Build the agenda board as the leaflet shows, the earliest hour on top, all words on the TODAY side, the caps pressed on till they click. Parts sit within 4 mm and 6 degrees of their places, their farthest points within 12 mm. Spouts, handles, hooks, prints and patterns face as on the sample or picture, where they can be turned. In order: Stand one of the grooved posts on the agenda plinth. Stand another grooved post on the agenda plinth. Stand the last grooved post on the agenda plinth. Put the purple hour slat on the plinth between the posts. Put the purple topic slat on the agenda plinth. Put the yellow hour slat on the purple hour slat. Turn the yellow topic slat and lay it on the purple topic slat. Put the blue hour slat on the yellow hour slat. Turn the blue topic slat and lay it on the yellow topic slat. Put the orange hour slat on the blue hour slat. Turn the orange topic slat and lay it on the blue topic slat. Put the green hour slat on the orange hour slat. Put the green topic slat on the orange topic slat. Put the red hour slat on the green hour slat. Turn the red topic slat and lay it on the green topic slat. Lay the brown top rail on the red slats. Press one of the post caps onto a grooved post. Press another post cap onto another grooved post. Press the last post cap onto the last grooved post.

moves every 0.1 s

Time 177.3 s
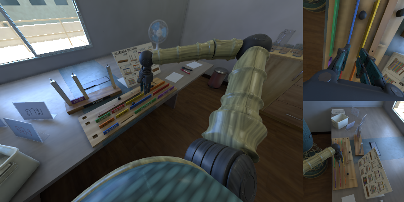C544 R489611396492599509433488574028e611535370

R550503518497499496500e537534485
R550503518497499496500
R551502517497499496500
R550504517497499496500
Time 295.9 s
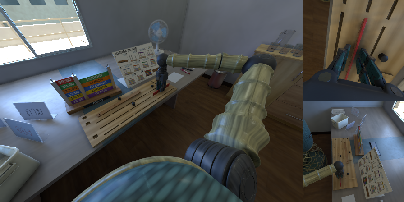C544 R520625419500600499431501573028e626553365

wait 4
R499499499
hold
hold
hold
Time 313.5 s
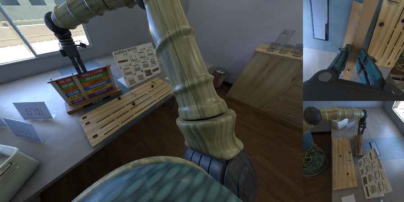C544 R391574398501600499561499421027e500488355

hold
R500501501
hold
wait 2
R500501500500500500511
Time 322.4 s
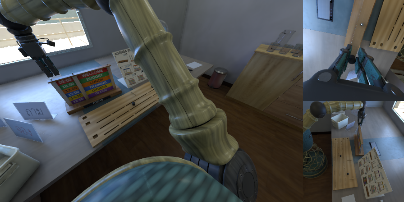C544 R364567377501600500561499421020e478491343

R494506495
R498507498
R500508500
R500507500
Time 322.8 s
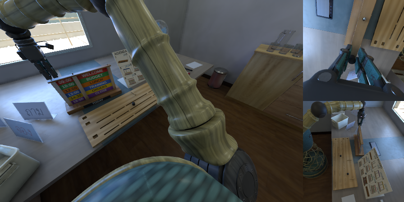C544 R362569376501600500561499421020e476492342

R500504500
hold
hold
R500503500
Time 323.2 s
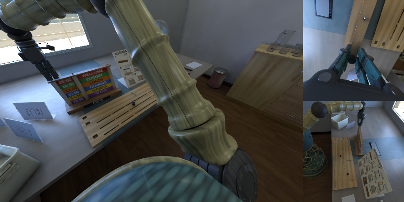C544 R362571376501600500561499421020e476492342

R500507500
R500510500e501504504
R500513500e500505505
R500516501
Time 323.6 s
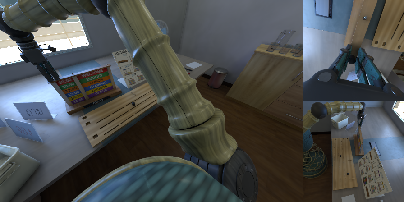C544 R362572376500600500561500421020e476493344

R499519501
hold
hold
hold
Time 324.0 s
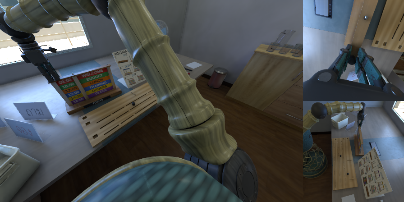C544 R362573376499600499561500421020e476493344

R500508500
R500502499
R500500499
R500500499500500499510
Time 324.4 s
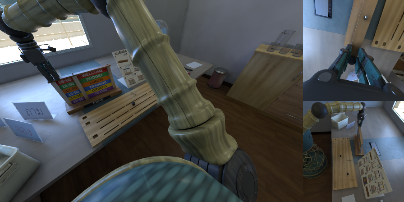C544 R362573376500600500561499421020e476492343

hold
hold
R500500500
R500499500
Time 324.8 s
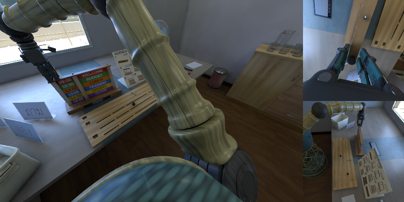C544 R363573376501600499561499421030e476493343

R500494500
R500488500
R500484500
R501485500e503497499
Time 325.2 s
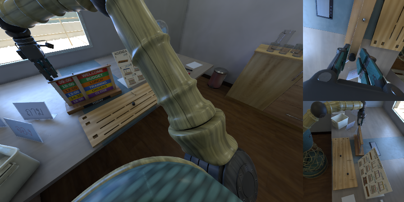C544 R363568376501600499561499421030e476492342

R500492499e502499500
R500498500e501500500
hold
R500500500501500500481
hold
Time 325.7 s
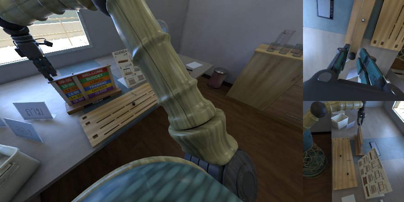C544 R363566376501600500561499421027e476491342

hold
hold
hold
hold
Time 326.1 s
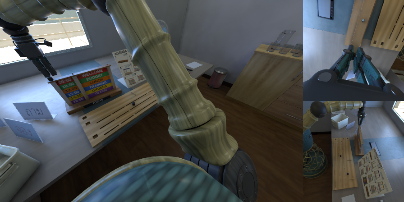C544 R363566376501600500561500421011e476491342

R500504499
R500508500
R500510500
R500510500
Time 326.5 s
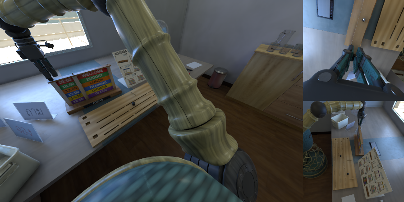C544 R362568376500600500561500421011e476491342

R500514500
R499517500
R499518500
hold
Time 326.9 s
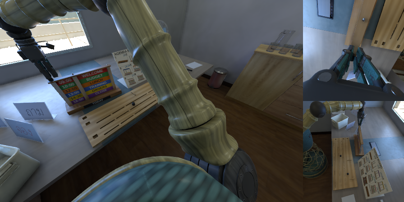C544 R362569376499600500561501421012e476491343

hold
R499508501e498505502
R499499500
R499492500
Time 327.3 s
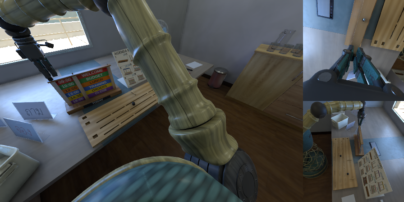C544 R363568376500600500561500421011e477491342

R501485498
R506484492
R513490485
R521497474e524479495
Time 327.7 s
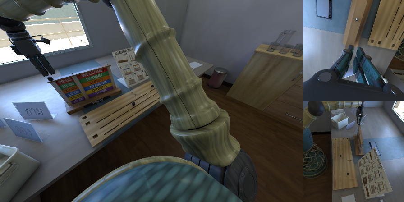C544 R367563371501600500561500421011e480487340

R529503466e531476495
R538509471
R543514482499500500528
R546519496e538487507
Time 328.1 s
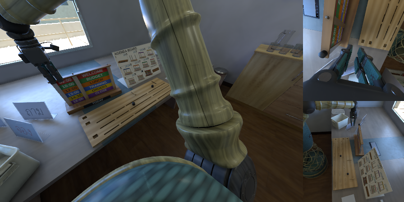C544 R383568361500600500561500421028e495477338

R547522506e537492512
R547523511e536495513
R546522511e535497512
R546523511e534499511
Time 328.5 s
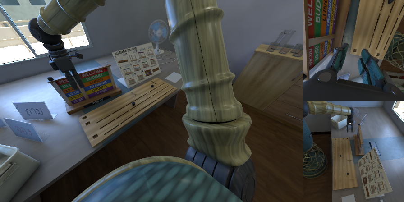C544 R401576364500600500561500421039e511474343

R545523512e533499510
R545522512e533500510
R546523512e533501509
R546523512e532502508
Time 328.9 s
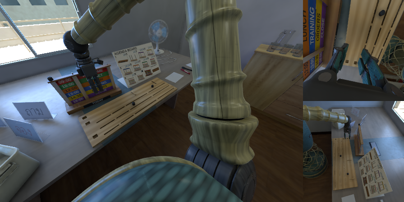C544 R424588370500600500561500421039e526474347

R545522512e532502508
R545522512e532503508
R545522512e532504507
R545522512e532505506
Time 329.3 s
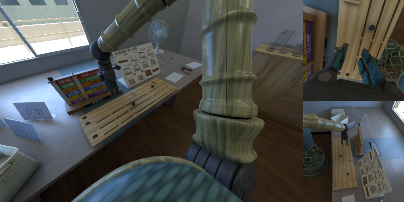C544 R442597375500600499561500421039e541475351

R546522511e532506506
R545523511e531507506
R544523511e529508505
R539526510e523509506
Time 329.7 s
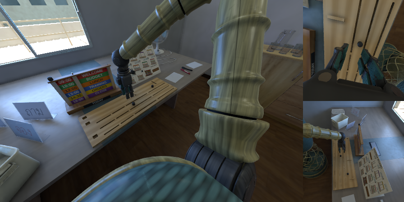C544 R464608381500600499561500421039e556479354

R531527508e515509507
R518524505e504507507
R506517501e496504505
R501508500
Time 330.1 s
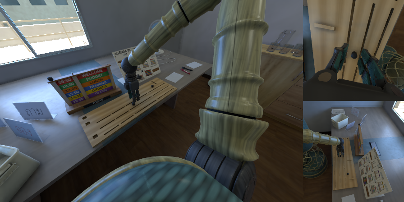C544 R471617382500600499561499421039e559482357

hold
hold
R499500500
hold
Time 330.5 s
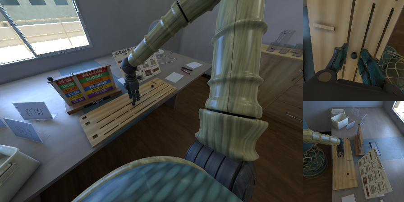C544 R471618382500600499561499421039e559482357

hold
R501502496
R502507494
R502513495500499500500
